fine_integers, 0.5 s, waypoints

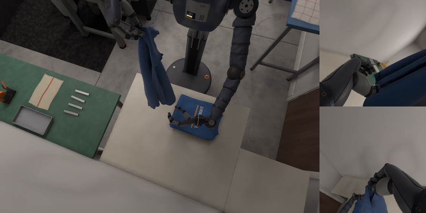R 553 -85 1723, 2 71 -71, 100 -3 -1, 0, tips 13 41 124, 21 51 126, 1 51 126, -12 47 122, -27 49 109. L 628 45 1167, -42 -91 1, -91 42 0, 40, tips 15 -19 124, 21 -74 125, 4 -74 125, -13 -75 122, -28 -77 109. Base. Camera 862 130 2196, -22 -16 -96, -35 93 -8
55269,-8511,172251,-17899,-17325,-7364,0,1277,4088,12445,2114,5051,12571,122,5068,12639,-1241,4732,12201,-2708,4924,10950,62848,4539,116676,8802,-13806,8890,3992,1490,-1909,12430,2118,-7386,12512,434,-7416,12523,-1276,-7529,12200,-2754,-7711,10890,0,0,0

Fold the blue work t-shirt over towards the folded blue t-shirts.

55288,-8459,172216,-17901,-17319,-7367,36,1967,7667,10488,1880,2851,11505,476,3897,11976,-1236,4792,12189,-2711,4917,10949,62793,4563,116740,8867,-13784,8963,4033,1502,-1876,12434,2115,-7401,12486,433,-7378,12506,-1279,-7562,12196,-2754,-7694,10891,-2,0,-12
